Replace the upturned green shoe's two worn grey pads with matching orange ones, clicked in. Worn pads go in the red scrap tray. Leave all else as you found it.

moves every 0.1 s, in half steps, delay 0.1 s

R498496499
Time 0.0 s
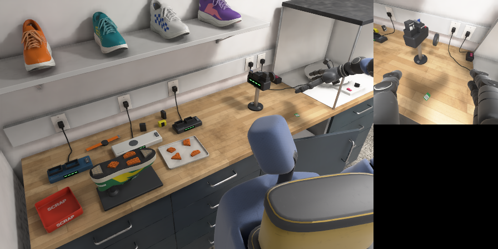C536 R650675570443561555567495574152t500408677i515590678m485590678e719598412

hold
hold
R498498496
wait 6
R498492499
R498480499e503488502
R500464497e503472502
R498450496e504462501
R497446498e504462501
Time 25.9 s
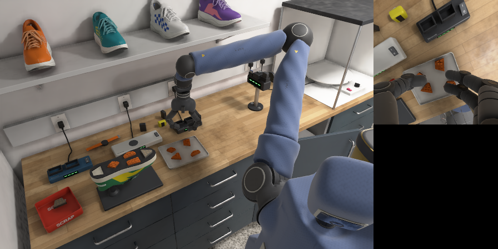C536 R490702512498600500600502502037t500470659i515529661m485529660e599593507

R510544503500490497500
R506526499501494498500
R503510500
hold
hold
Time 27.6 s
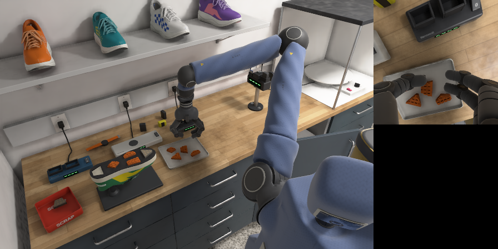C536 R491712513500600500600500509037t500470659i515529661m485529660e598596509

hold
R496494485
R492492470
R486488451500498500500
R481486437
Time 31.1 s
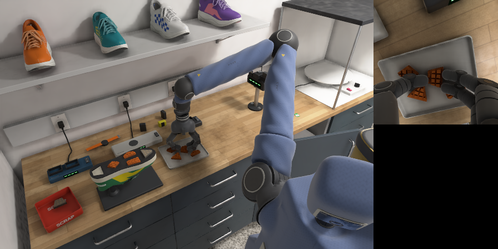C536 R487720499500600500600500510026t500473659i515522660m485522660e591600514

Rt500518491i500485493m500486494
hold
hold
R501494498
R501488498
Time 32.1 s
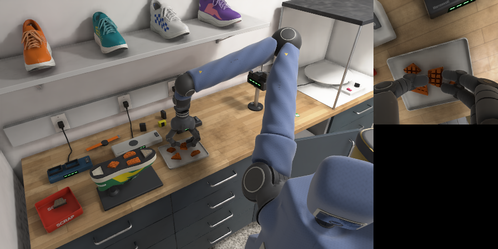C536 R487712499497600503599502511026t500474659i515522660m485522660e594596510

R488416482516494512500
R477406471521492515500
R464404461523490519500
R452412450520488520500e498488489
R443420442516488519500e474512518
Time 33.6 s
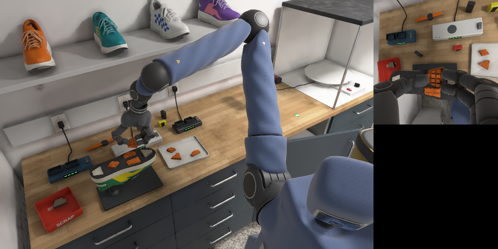C536 R436671454473595513589520541026t500474659i515522661m485522660e556577500

R438500443488490482500
R438502445490492480500
R437506444491492479500
R437508444492492480500e396490452
R440508447493494483500e392512469
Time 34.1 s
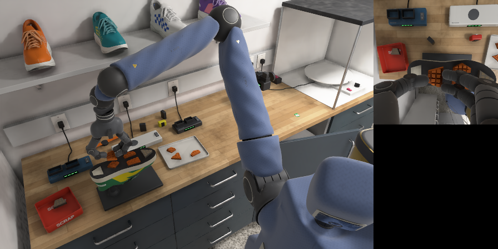C536 R417673437493600503588505548026t500474659i515522661m485522661e523568483

R448508453493496485500e407518475
R465506467e441510479
R482500480498498499500e469504488
R497496490
hold
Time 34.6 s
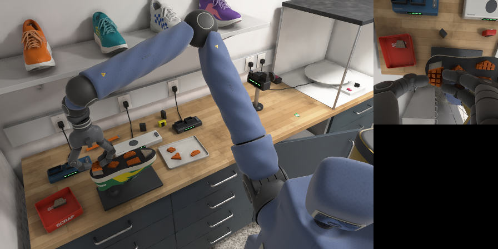C536 R408675429501600500587500550026t500474659i515522661m485522661e508569477

hold
hold
R501496498
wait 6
R504496498
hold
R504496498
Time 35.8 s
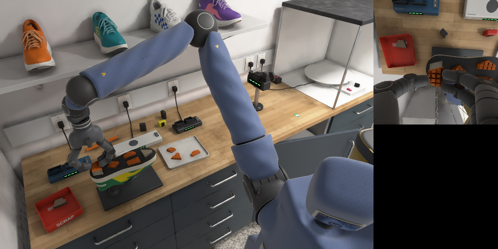C536 R408675429500600500587500550026t500474659i515522661m485522661e509569478

hold
hold
R500506503
R498514506
R497520508500502500500e483522517
R496520505e480530525
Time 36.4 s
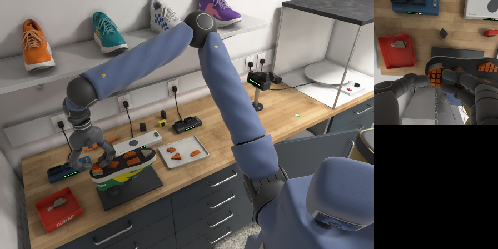C536 R408678431500600500587500549026t500474659i515522661m485522661e507571479

R499518502e480530525
R501512498e483526520
R504508498e489518515
R504506498e493512507
R503506500
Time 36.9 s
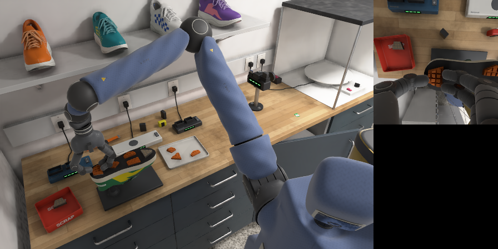C536 R407682431500600500587500549026t500474659i515522661m485522661e504576484

R501508498
R501512498
R503518500
R503520500
R503524500t500517491i500484492m500484493
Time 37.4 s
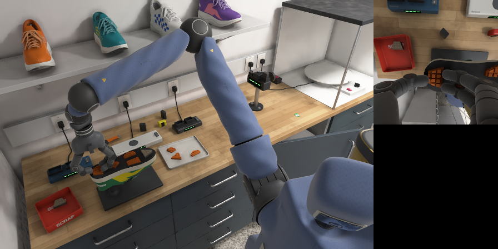C536 R407683431500600500587500549026t500474658i515523661m485523660e504577484

R503524500
R503524500
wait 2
R501512498
R501502498
R503496500
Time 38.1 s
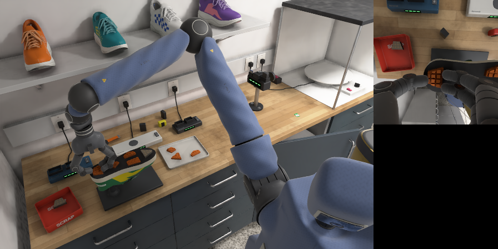C536 R407683431500600500587500549026t500474658i515522660m485522660e504577484

R503490500
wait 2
R501494498t500513493i500488494m500488494
R501496498t500505498i500496498m500496498
Rt500499500i500501500m500501500
Rt500498500i500503500m500503500
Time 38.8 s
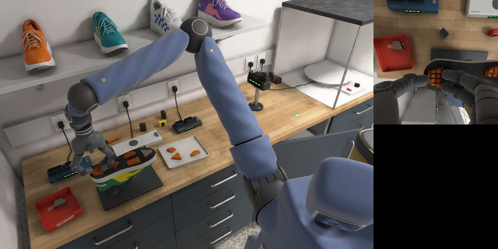C536 R407683431500600500587500549026t500474659i515522661m485522661e504577484

Rt500496500i500504500m500504500
Rt500497500i500504500m500505500
Rt500499499m500503499
Ri500501499m500501499
hold
Rt500501500
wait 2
R507488500
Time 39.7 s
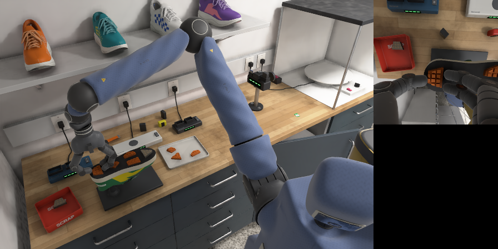C536 R407683431500600500587500549032t500472659i515526660m485527660e504576484

R513478502500504500500
R526470509500520500500
R537468517500538500500
R547472524500554500500
R551476525500566500500e549494521
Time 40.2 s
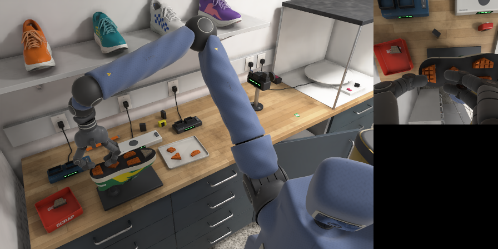C536 R412677434500600500594500535032t500472659i515526660m485527660e510576486

R551482525501572498500e549490514
R551484522501574498500e551484505
R548490522501576498500e548494512
R546488521500576500500e542504520
R545492523500574500500e546496511
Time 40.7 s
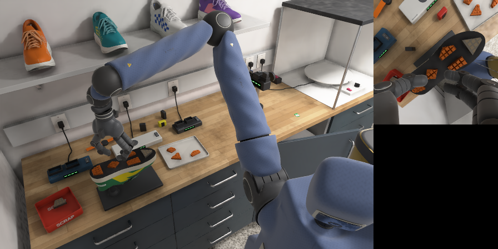C536 R425673441500600500595500468032t500472659i515526660m485527660e525574491

R547494524501574498500e545498513
R548494522501576498500e545502516
R548496522498574499500e551496507
R551498525498574499500e551504515
R553498526500572500500e546518526
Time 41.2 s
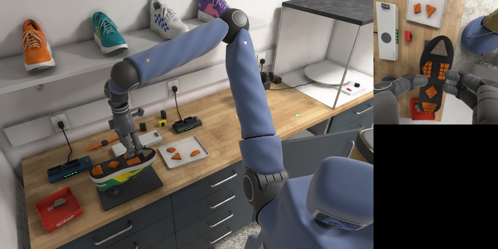C536 R439672448500600500544500410032t500472659i515526660m485527660e542574496

R550502524501562498500e549504511
R545504520501550498500e547496500
R535502513501532498500e533502506
R521502508500518500500e516510512
R509500504500508500500
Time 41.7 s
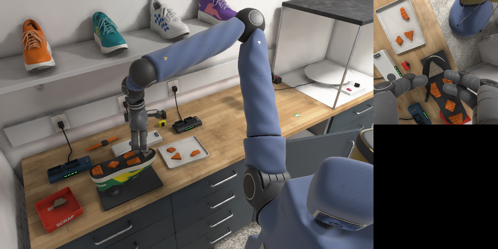C536 R451674454499600500499500400032t500472659i515526660m485527660e553575498

R504498501
hold
hold
hold
hold
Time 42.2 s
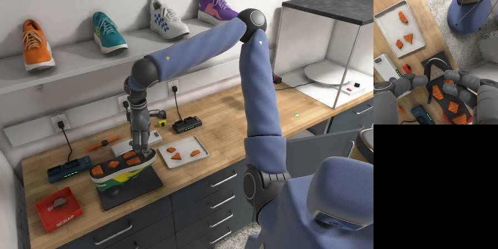C536 R451674454500600500497500400032t500472659i515526660m485527660e553575498

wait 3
R501508498500502500500
R500522497
R500530497
R500532497
R502528497
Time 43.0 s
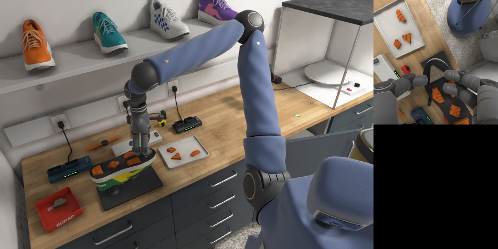C536 R451679454500600500496500400032t500472659i515526660m485527660e551578501

R502518497500500500500
R502508497
R501502498
hold
R503498500t500504500i500496500m500496500
